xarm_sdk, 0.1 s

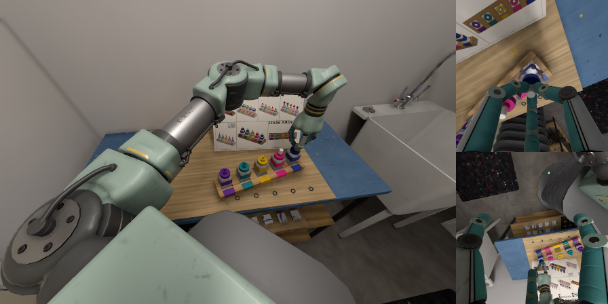R 268 -234 438, 0 0 -100, 0 100 0, 142, tips 0 -82 147, 71 41 147, -71 41 147. L 595 38 140, 0 0 -100, 66 -75 0, 8, tips 0 10 145, 11 -7 145, -11 -6 145. Base. Head 32 47. Camera 91 41 559, 57 37 -73, 54 -84 0
right.set_servo_cartesian([268.4, -234.1, 438.3, 179.9, 0.0, 179.9])
right.set_gripper_position(850)
right.move_thumb(0.0, -81.9, 146.7)
right.move_index(70.7, 40.8, 146.7)
right.move_middle(-70.7, 40.8, 146.7)
left.set_servo_cartesian([594.7, 38.2, 140.3, 179.9, 0.1, 41.3])
left.set_gripper_position(47)
left.move_thumb(0.0, 10.5, 144.8)
left.move_index(10.9, -7.0, 145.0)
left.move_middle(-10.8, -6.2, 145.0)
base.move(0.0, 0.0, 0.0)
head.move(32.4, 47.0)

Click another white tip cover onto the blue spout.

right.set_servo_cartesian([269.0, -234.0, 438.3, 179.9, -0.1, 179.9])
right.move_index(70.7, 40.8, 146.8)
left.set_servo_cartesian([594.7, 39.1, 134.9, 180.1, 0.2, 41.3])
left.set_gripper_position(0)
left.move_thumb(1.0, -0.5, 138.8)
left.move_index(-6.1, 3.0, 135.0)
left.move_middle(4.3, -0.2, 137.0)
base.move(0.1, 0.1, 0.0)
